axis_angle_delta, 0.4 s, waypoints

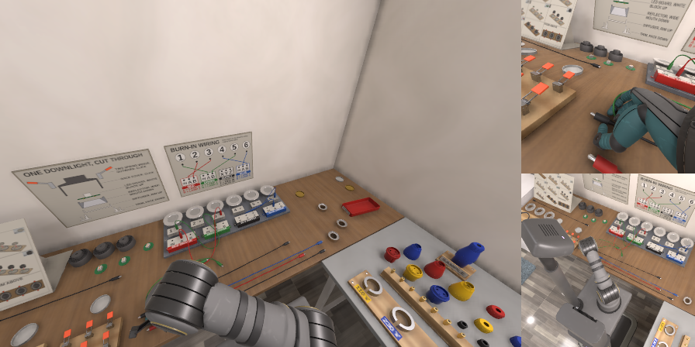R 385 393 1, -2 54 -84, 100 5 1, 11, tips 15 23 91, 14 56 92, 5 36 62. Base. Camera 19 123 756, 75 -34 -57, -42 -91 0

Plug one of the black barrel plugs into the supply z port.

position: 0.0 -0.1 -0.5; rotation: 0.28 -0.17 -0.95 0.1; gripper: 1.1; thumb: 0.0 0.0 0.0; index: 0.0 0.0 0.0; middle: 0.0 0.0 -0.1
base: 0.0 0.0 0.0
